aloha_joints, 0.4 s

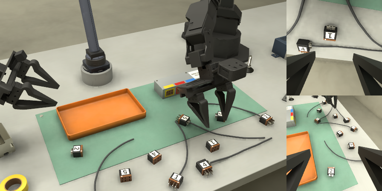R joints 34 -27 141 62 30 97, 287 -209 185, 33 76 -56, 93 -35 7, 66. L joints 52 20 95 -31 50 71, 425 132 79, 49 1 -87, -3 100 -1, 52. Camera 853 -314 577, -70 40 -59, 49 87 0
[0.908, 0.357, 1.660, -0.533, 0.874, 1.233, 0.79, 0.594, -0.471, 2.453, 1.078, 0.524, 1.695, 1.00]

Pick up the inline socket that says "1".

[0.906, 0.393, 1.636, -0.542, 0.874, 1.194, 0.79, 0.594, -0.471, 2.453, 1.078, 0.524, 1.695, 1.00]
